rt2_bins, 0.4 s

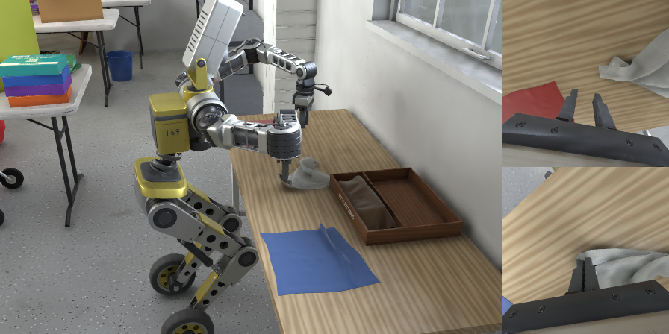R 284 -224 51, 0 0 -100, 47 88 0, 2. L 448 16 126, 0 0 -100, -61 -79 0, 29. Base. Camera -261 -1612 866, 26 85 -47, 96 -29 0

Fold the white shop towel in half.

0 128 128 128 128 128 128 254 128 127 128 128 128 128 187 75 131 109
